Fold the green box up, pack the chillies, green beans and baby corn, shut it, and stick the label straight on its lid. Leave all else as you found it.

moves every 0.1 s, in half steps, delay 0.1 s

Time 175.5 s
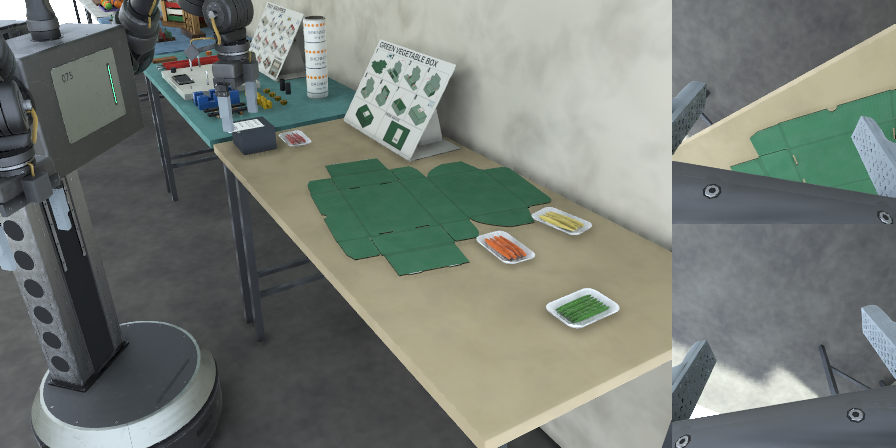C529 R384614445500600500528500596110e320532447 L449600546500600500528500596110e406517605

B567500503
B562500502
B558500500
B551500501
B545500501
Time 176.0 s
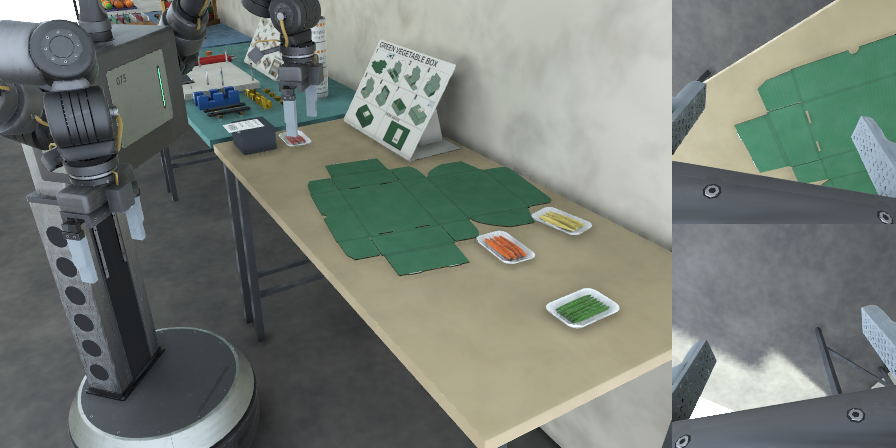C529 R416614436500600500528500596110e352532438 L481601537500600500528500596110e438517596

B539500500
B533500500
B526500500
B518500500
B511500500
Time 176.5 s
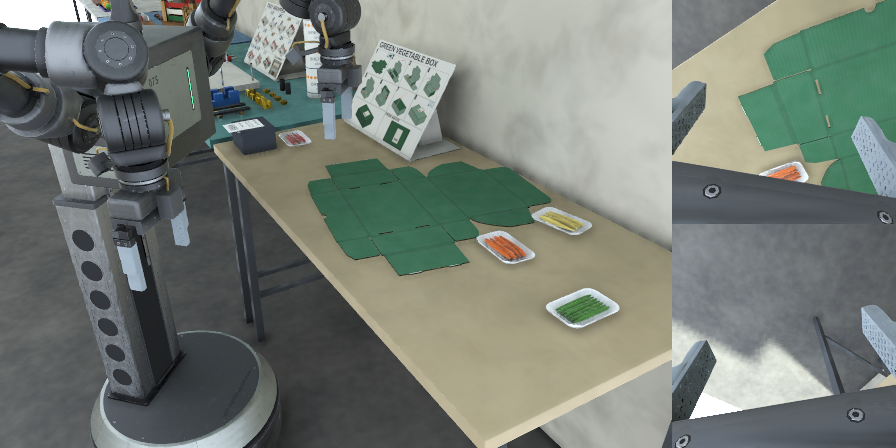C529 R433614431500600500528500596110e371532432 L498601532500600500528500596110e456517591

B505500502
B502500511
B504500527
R503500503 L503500503 B507500544
B509500558
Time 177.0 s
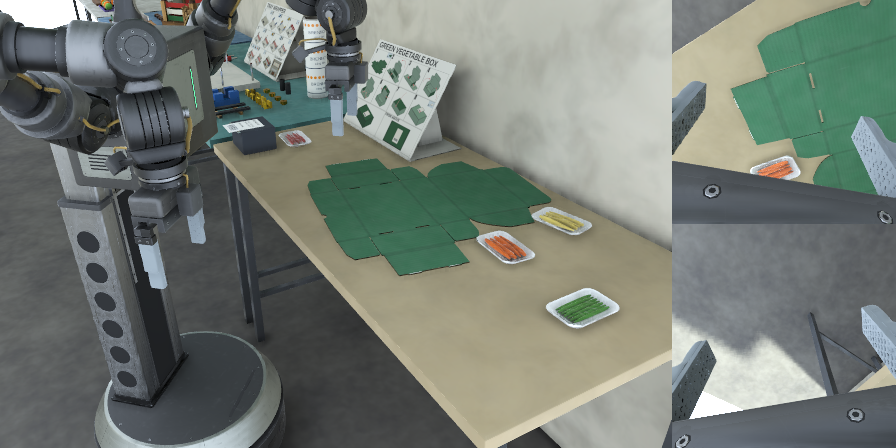C529 R441614433500600500523500597110e379532431 L501600537500600500523499597110e459517592

R509500505 B510500567
R503498503 L503500505 B512500573
B512500574
R499498502 B511500570
B509500562
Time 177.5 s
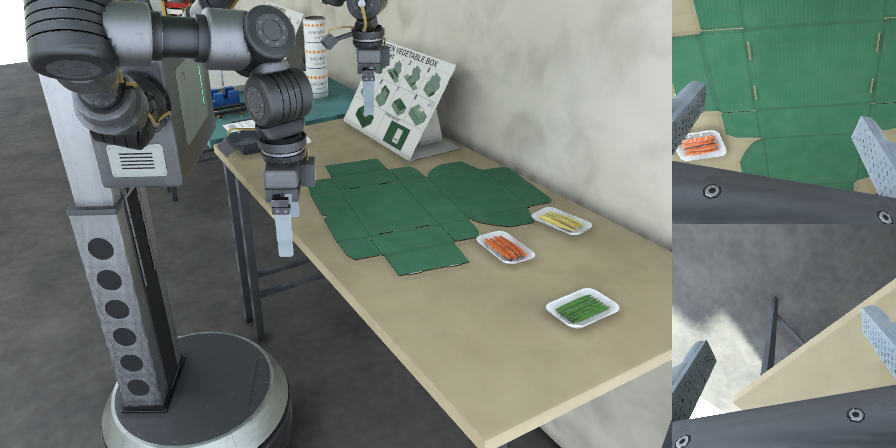C529 R481614453500600500499500600110e419532435 L514600569500600500499500600110e459517611

B508500550
L497500497 B506500535
R495500496 B503500518
hold
R495500494 L497498495
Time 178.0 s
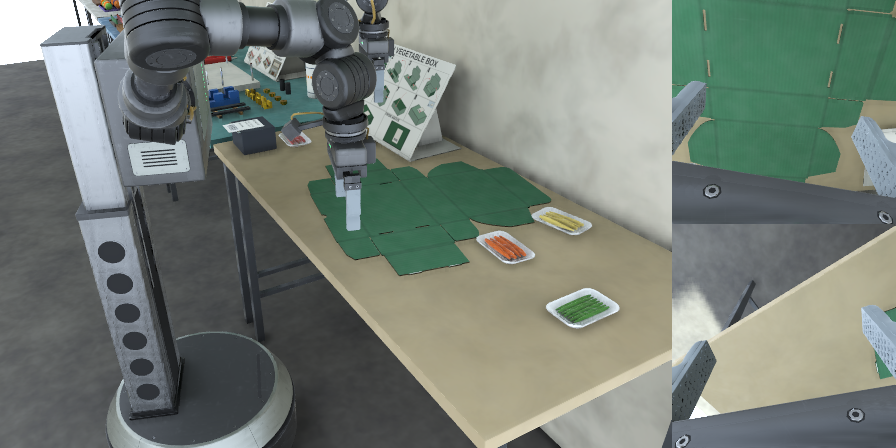C529 R500614468500600500485500599110e444532443 L517601587500600500485500599110e456517623

hold
hold
hold
hold
hold
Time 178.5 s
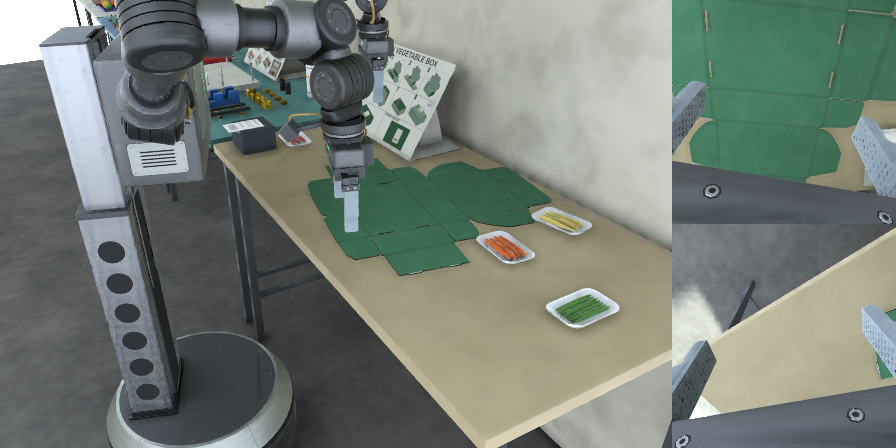C529 R500614467500600500486500599110e444532443 L517600586500600500486500599110e456517623

hold
hold
R500500500
R499500496501502498500
R497498489
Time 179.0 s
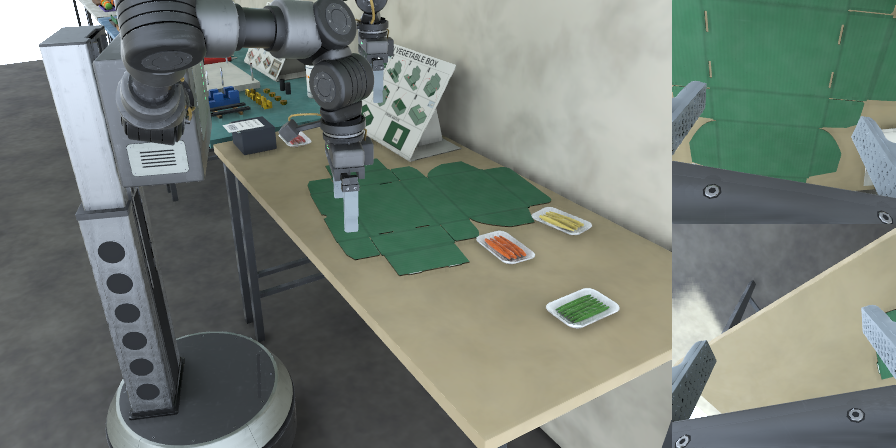C529 R499614467500600500486500599110e444532443 L517600586500600500486500599110e456517623

R495498482501504496500
R494498477502506494500e475506486
R494500473502508492500e468508482
R492500470505508491500e464512480
R493504469505508491500e462518475
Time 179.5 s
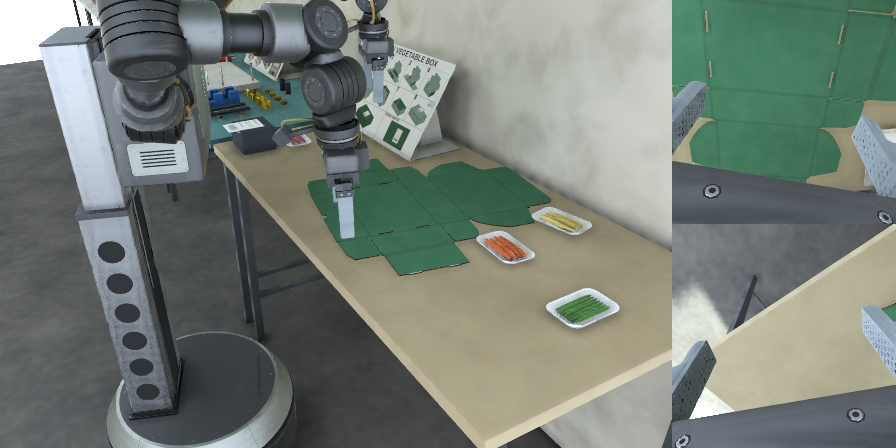C529 R498614462505600502490499600110e439534440 L517600586500600500486500599110e456517623

R492508466505508491500e460524473
R490510464505510489500e458528472
R490514464507510490500e455536469
R492518466508510488500e457542470
R492524470510508488500e460548469
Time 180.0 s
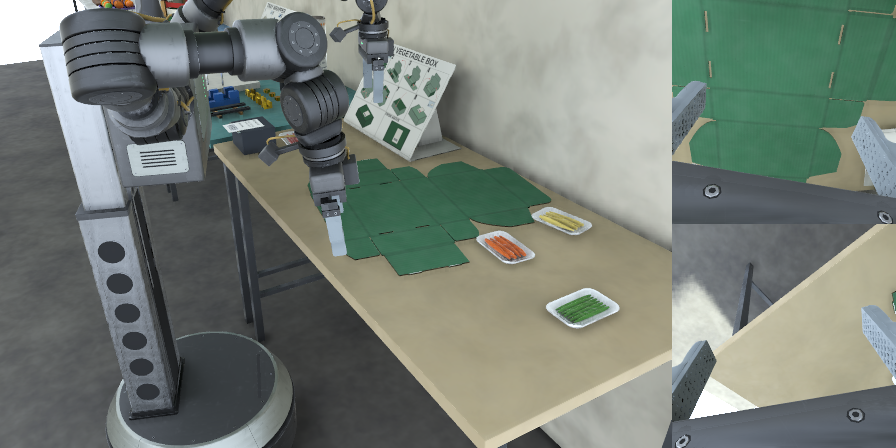C529 R496616454513599507498493600110e429540433 L517600586500600500486500599110e456517623

R495528475510508488500
R500532481512506489500
R504536489512504489500
R508540496512502489500e481568475
R513542504510502488500e488572477
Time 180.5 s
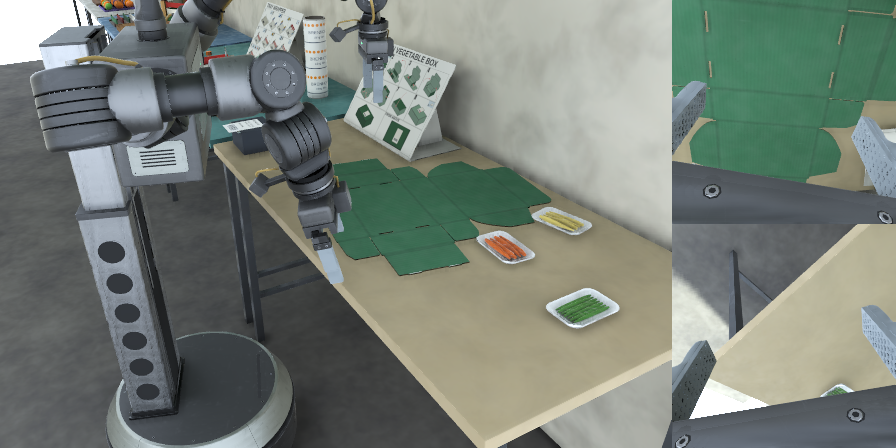C529 R496624449523596515501484599110e420553426 L517600586500600500486500599110e456517623

R521542515510498488500e498574480
R526542523510496488500e509570486
R534540532510494488500e516570488
R540534540510492488500e522566490
R544530547508488488500e533562496
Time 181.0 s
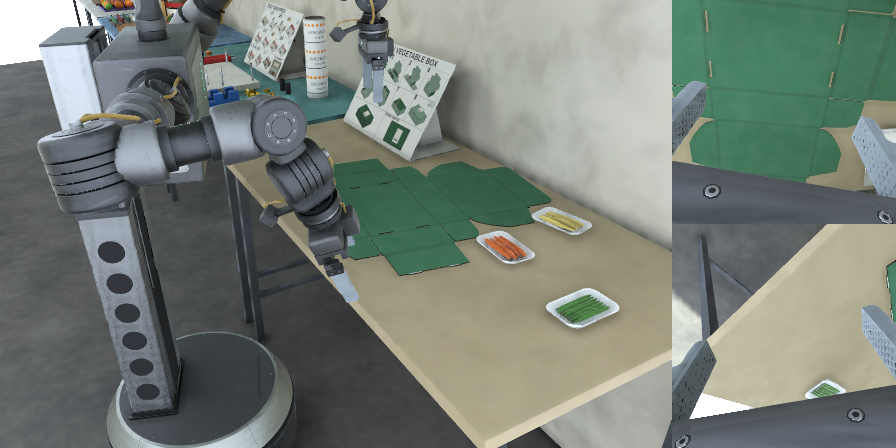C529 R502634453532592524497475597110e420570422 L517600586500600500486500599110e456517623

R547524552505486489500e540552498
R548518555502486488500e547542502
R551512560501488490500
R548506561499488489500
R546502562499488491500e558518514 Le501500498
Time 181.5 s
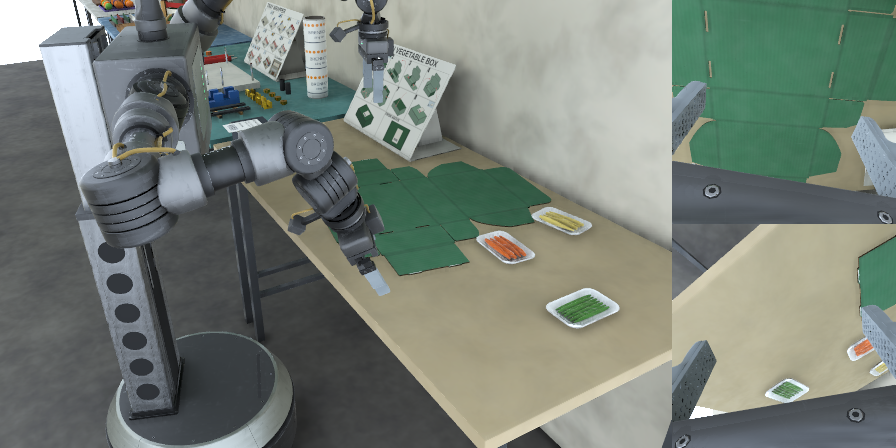C529 R514639466537588531484473595110e430582422 L517600586500600500486500599110e456517623

R542498559496488492500e556510515
R543492557494490494500e560498517
R540490554491490495500e561490521 Le502498501
R534486546491492495500e554482521 Le502502501
R530482539491494495500e547476519 Le498504499
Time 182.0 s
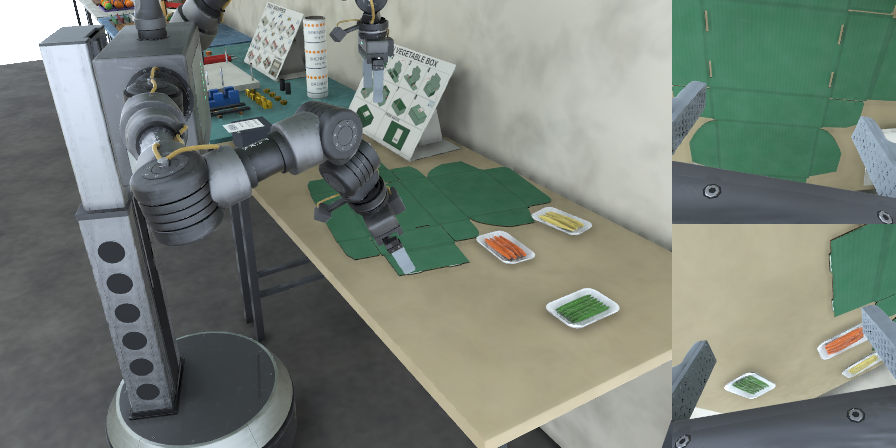C529 R524638480539587530474479594110e445584426 L517600586500600500486500599110e456517623

R526480531489494495500e540474519
R525476527487496494500e540468521
R523478522487496494500e534470519
R520476517487498494500e528468517
R517478512489498496500e524468516
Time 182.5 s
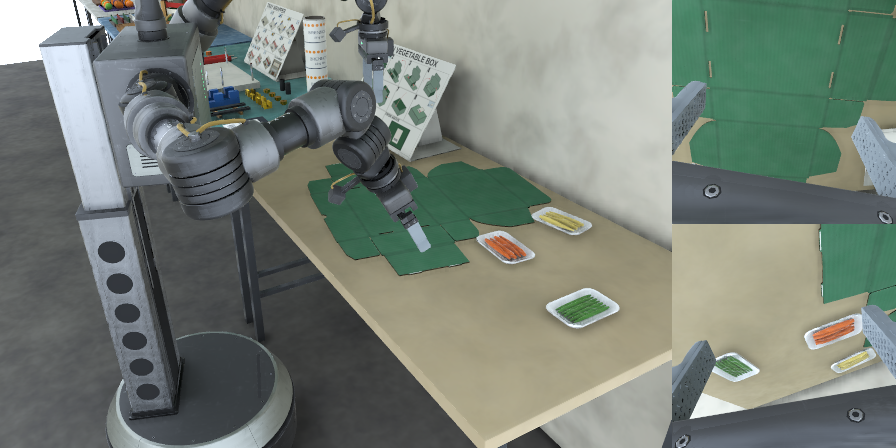C529 R530633486542588524470489595110e455578431 L517600586500600500486500599110e456517622

R516478509489498495500e522468517
R513480506491498495500e515472513
R511482504491500495500e510474509
R508484500492500498500
R506488500494500498500
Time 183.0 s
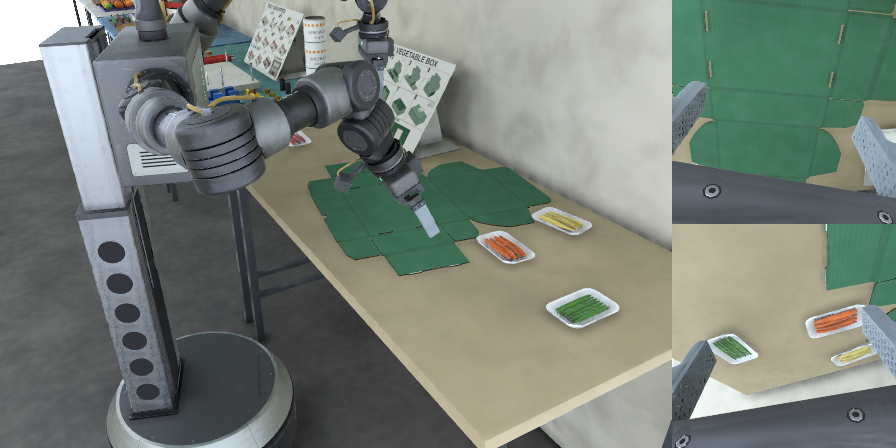C529 R533628488545588517469498595110e459571434 L517600586500600500486500599110e456517623

R504492501
hold
hold
hold
R501502504496492499500 L498506506500490500500
R502506507492482500500 L498512514500478500500
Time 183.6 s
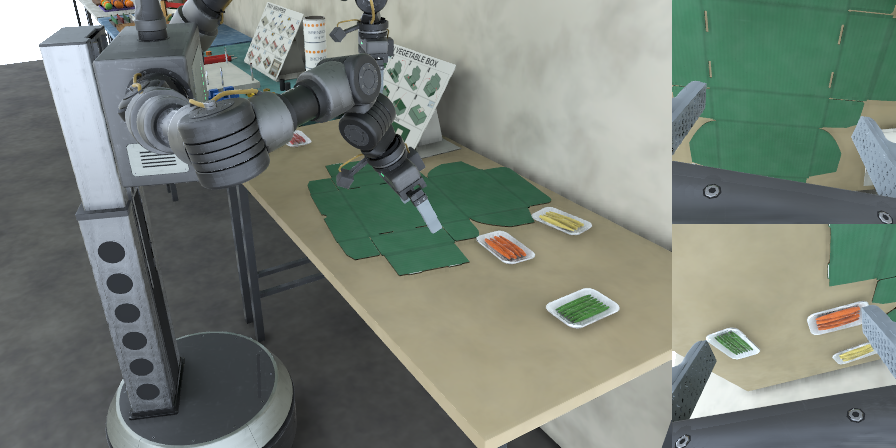C529 R534627488545588515468500595110e460569435 L517600586500600500485500599110e456517623

R504512514485466500500 L496524526500462500500
R506516521481454500500 L495532536500448500500
R507520525477444499500e524490518 L493538542498436499500
R506522527475438499500 L493540544497430501500e531520562
R506522527475436501500 L491542548497428501500e534526567
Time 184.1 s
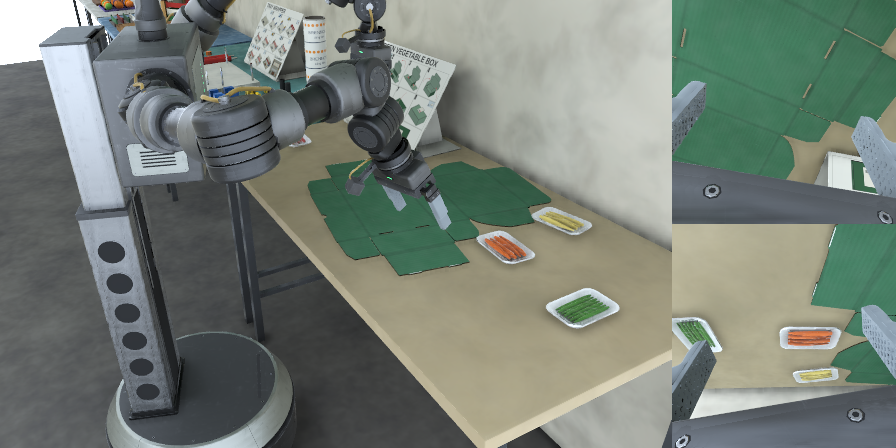C529 R535630492540590517439512578110e464568438 L516607593500600500449500586110e459518629

R506522529475434501500 L491544548499426502500e530528564
R508522528475436499500 L492542546500426500500e524522558
R507522525477436499500 L492542546500428500500
R505524525477434499500 L490542545500428500500
R507522525477434499500 L492544546499428502500
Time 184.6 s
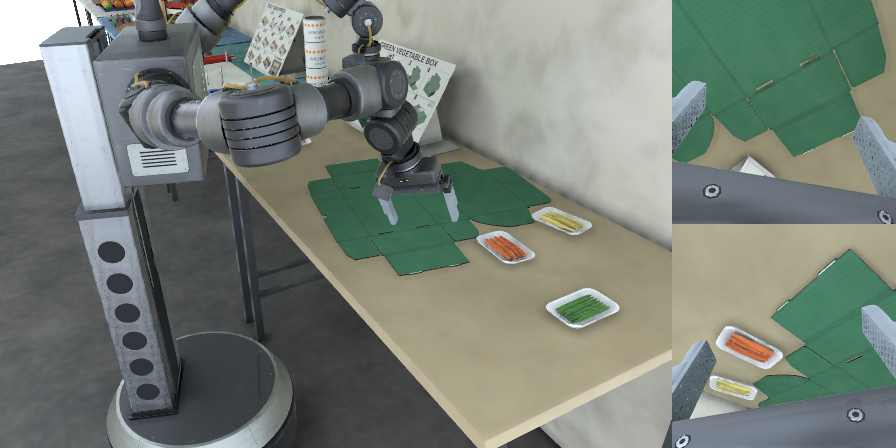C529 R537636498530594518408524531110e471566444 L514617604500600499409500541110e466524644

R506524527479434500500 L492542546499426502500
R509522526480434498500 L494542546499426502500
R507522525482432498500e531492535 L492542546499428502500
R505522525482432498500e530488537 L492542546500428500500
R507520525484432499500e530488539 L492542546500426500500
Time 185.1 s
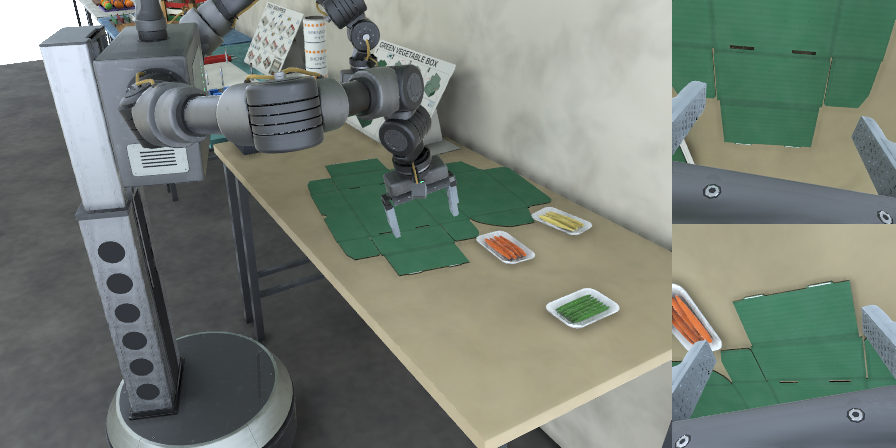C529 R539641504522596516407525474110e479565451 L512628615499600498402499481110e471531657

R506522527484432499500 L492544546497426501500
R507522525485432500500 L492544546497428501500
R506522527485432502500 L492542546499428502500
R507522525487432502500 L492542546499426502500
R507522525487432502500 L492542546499426502500e503532545
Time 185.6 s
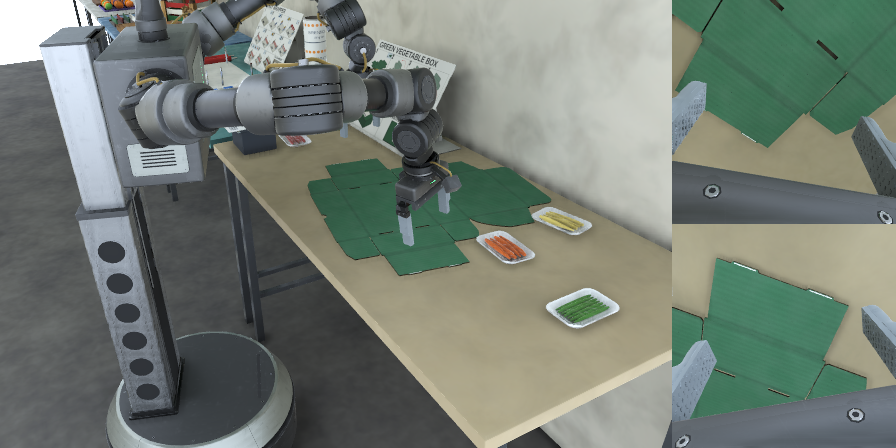C529 R540647511513598513436518425110e487563461 L511638626500600497430498428110e473540670

R507522523489430501500 L492544546499426502500e501532544
R507522525489430503500 L492544546499426502500e499534544
R507522523491430503500 L492544546499426502500
R507522525491432503500 L492542546497428501500
R507520523491436503500 L493538544497432501500
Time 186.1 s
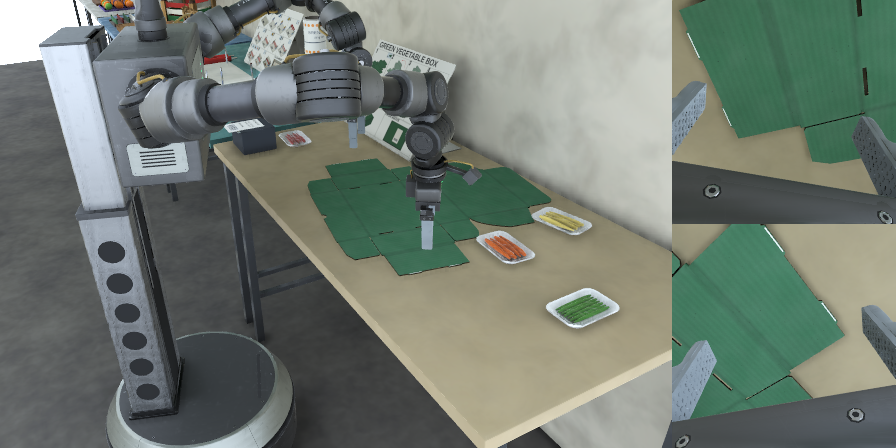C529 R542652516504600509488509401110e494563472 L509649637500600497485497401110e473549681

R506518521491442501500 L492536539499436502500
R505512516493454502500 L493528529499452502500
R503510509496468501500 L496520520500466500500
R501506504497484501500e507512511 L499510510500482500500
hold
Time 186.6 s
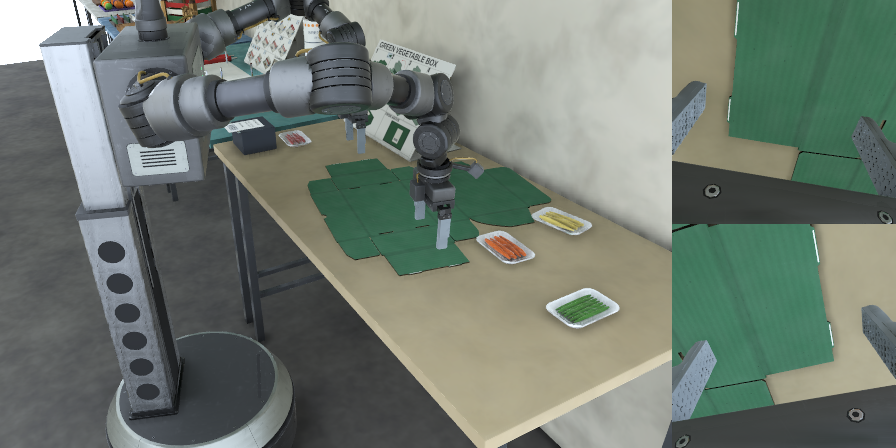C529 R544656520499600504527504404110e498563483 L507656645501600496527496404110e472557689

hold
hold
hold
R499516502 L497518501
R499536504 L497536501
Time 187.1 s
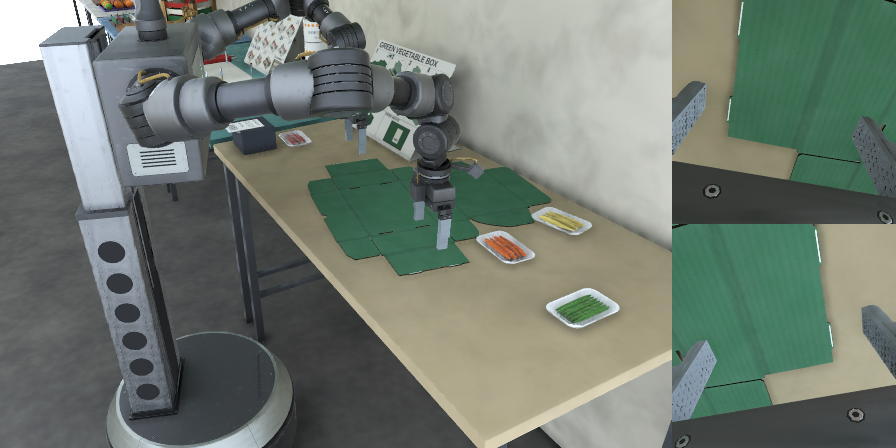C529 R544656521499600504527504404110e499564483 L508656645501600496528496404110e472557690

R498560506 L499560502e515536492
R498568506 L502568501
R499562504 L499562502
R499548502 L500546500
R499536502 L499534502
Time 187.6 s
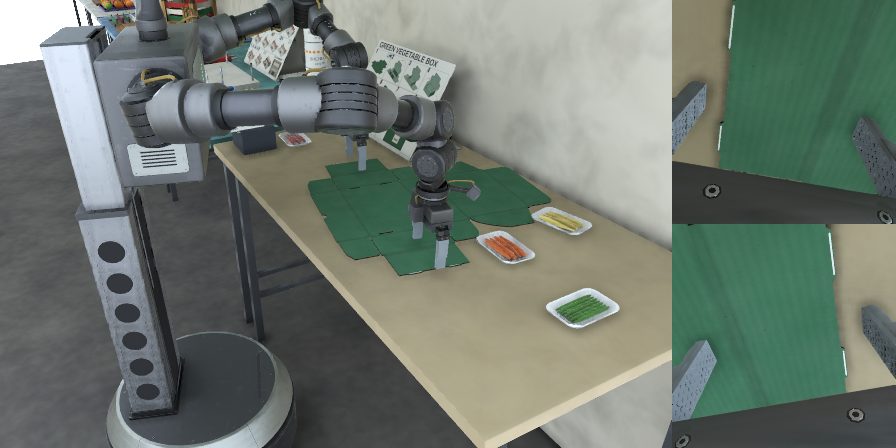C529 R543670522499600503527504404110e501572484 L507670645501600496528496404110e475565689

R497530501 L498530499
R500518500 L500520500
hold
hold
L500514500
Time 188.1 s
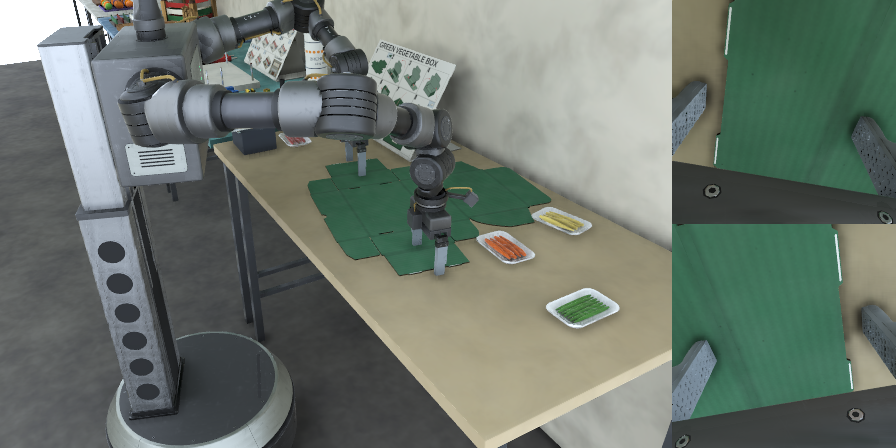C529 R543673522500600503527502404110e502575485 L507673645501600498528498404110e476569687

hold
R499510502 L501510498
R498502506 L502504494
R496500513 L504500489
R493498521 L507500479
R493500521 L505500476
hold
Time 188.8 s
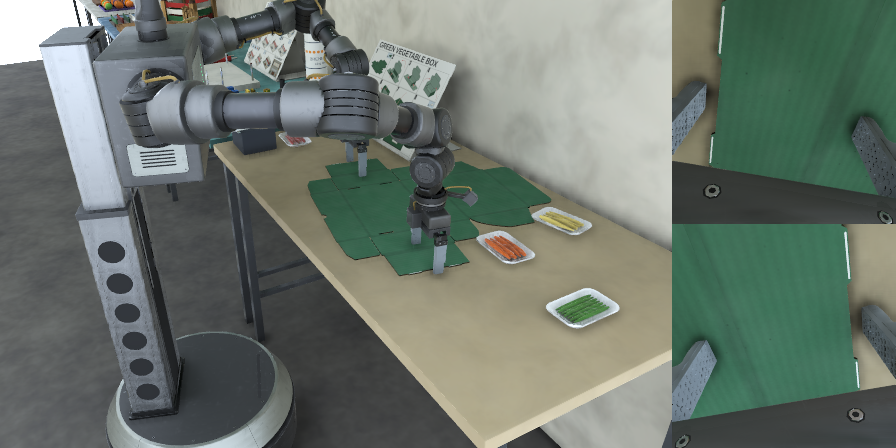C529 R543673524499600503527503404110e502575486 L508673644501600497528497404110e477569687

R493500502 L496500492
R484500499 L487500496
R475500499 L476500495
R471500499 L470500495
R471500499502500501500 L470500495
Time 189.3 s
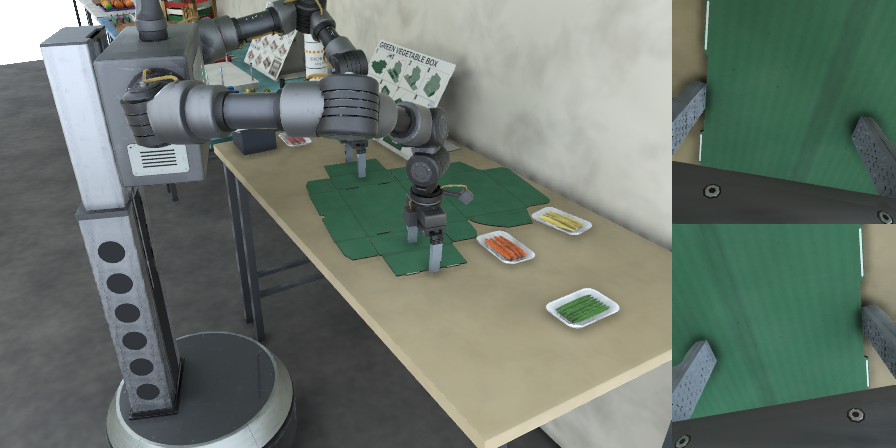C529 R540673525500600503528503404110e501575484 L506673642501600497527497404110e477569687

R471500499e493492483 L470500495
R477500499 L478500495
R485500500 L487500496
hold
hold
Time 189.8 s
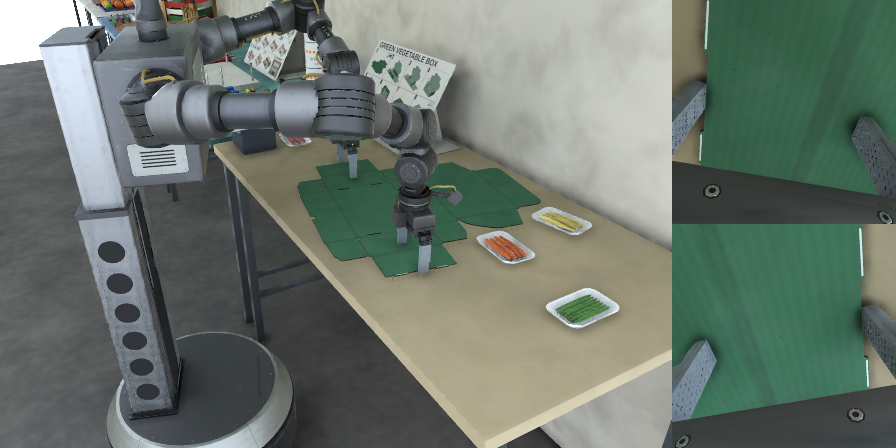C529 R535673524500600503528503404110e500574481 L501673641501600497527497404110e476569688

hold
R497490501 L500492500
R497480501 L501482498
R499468504 L501468496e494470498
R498460508 L500460492
R495454515 L502454486
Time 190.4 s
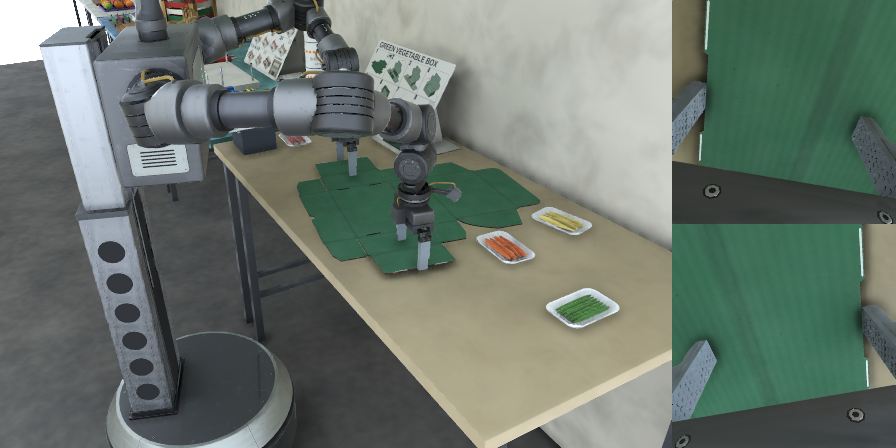C529 R535670524499600503528503404110e499572480 L501670641501600496528496404110e475566689

R493450521 L507450479
R492450531 L510450469
R491454537 L511454464
R489462541 L512462460
R489470543 L513468458
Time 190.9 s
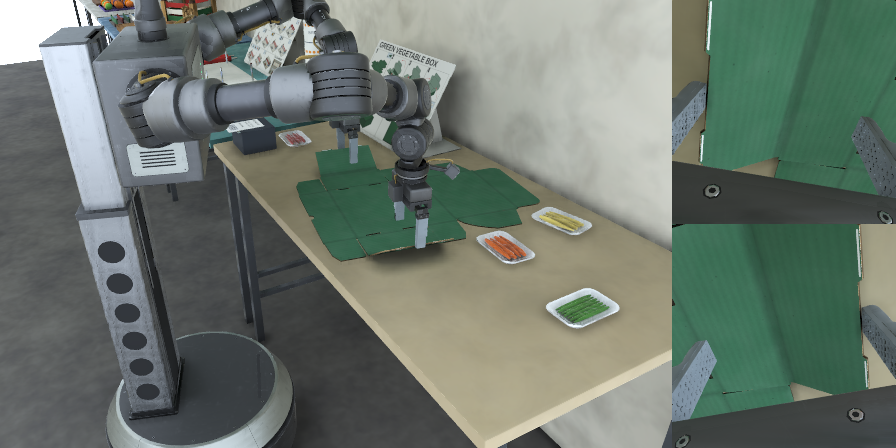C529 R533658528500600503527503404110e499565482 L502659637501600497528497404110e474558685

R491476537 L511476464
R490480532 L510478468
R491476522 L507476479
R498472512 L507470490
R518478510 L520478502
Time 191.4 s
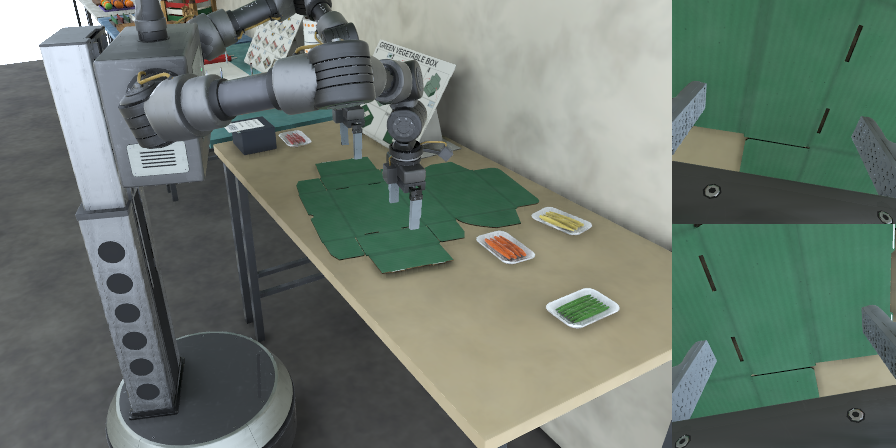C529 R531652537499600504528504404110e499561487 L504652629501600496528496404110e476555679

R539490516 L539492508
R565504527 L567506513
R584514534 L589514517e520514464
R590530541 L598530514
R585546543 L596546509
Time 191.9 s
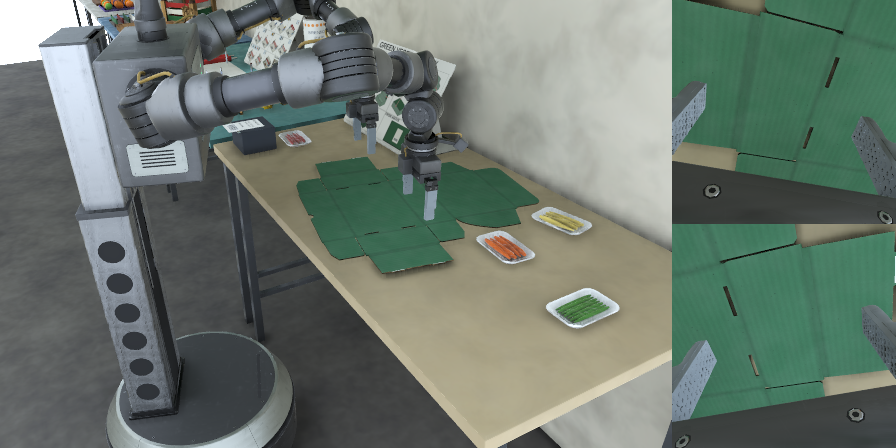C529 R542650541499600504527504404110e502562496 L516651630501600496528496404110e478555675

R573564542 L582564505
R560572535 L568572502
R538568525 L544568501
R519558514 L521560498
R505550504 L507548498e509544492
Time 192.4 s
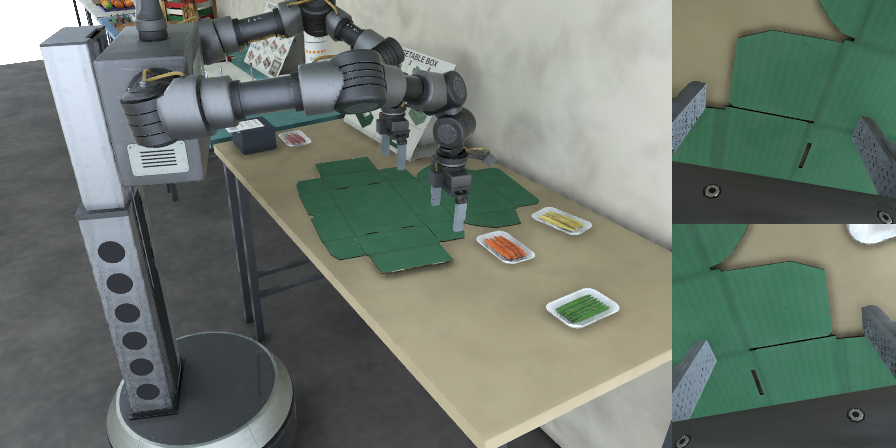C529 R558664550499600504528504404110e506575519 L534665632500600496528496404110e485568663

R499540502 L501540498e506542502
R500526500 L500524500
L500512500
hold
hold
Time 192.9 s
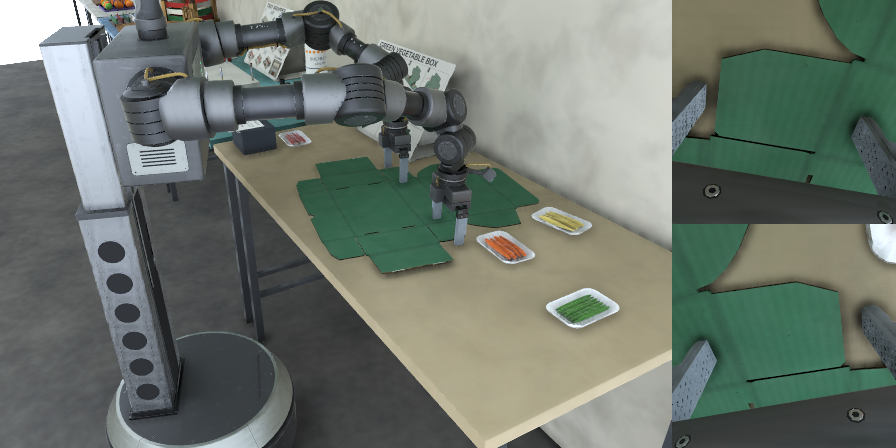C529 R559673551499600504528504404110e507581522 L535672631501600496528496404110e486575662

R498500506 L502502494
R496500511 L504502489
R495500517 L505502483
R495500515 L504502480
hold
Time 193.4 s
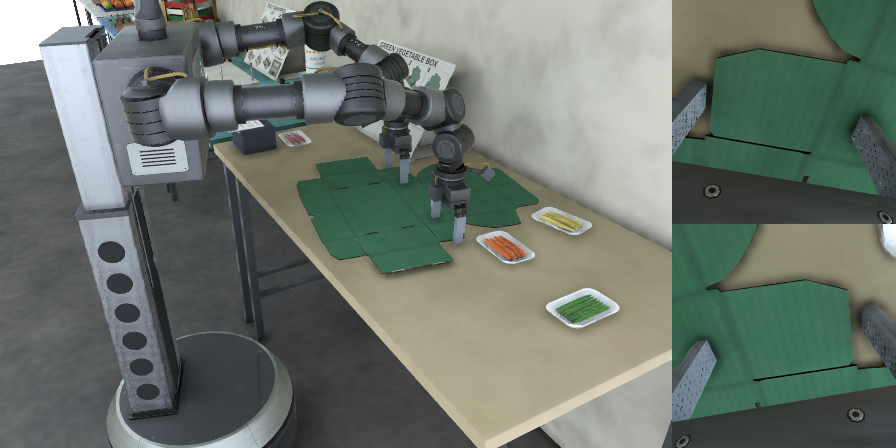C529 R558673553499600504527504404110e507581522 L536673630501600497528497404110e486576661

L501500490
R499492502 L502494494
R499484502 L501484496
R498472506 L502472494
R497464510 L500462492
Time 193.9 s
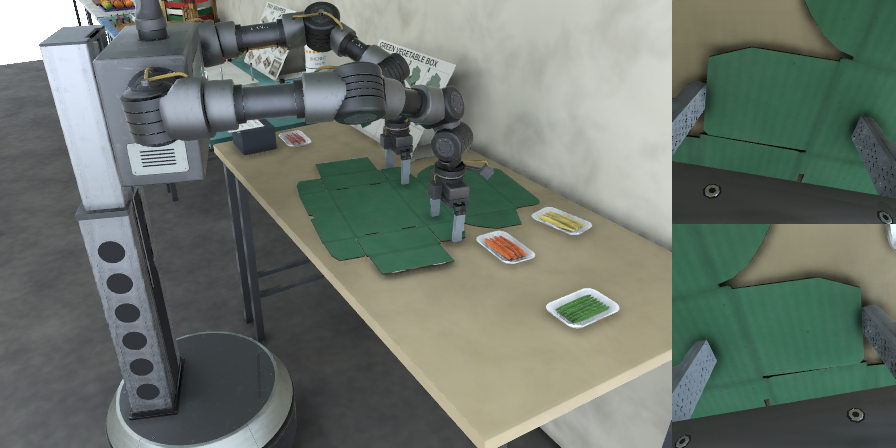C529 R558671553500600503527503404110e506580523 L536672629501600497528497404110e487575659

R496456513 L502456486
R494454519 L504452480
R492456525 L506454475
R491460529 L509458471
R490466531 L510466469
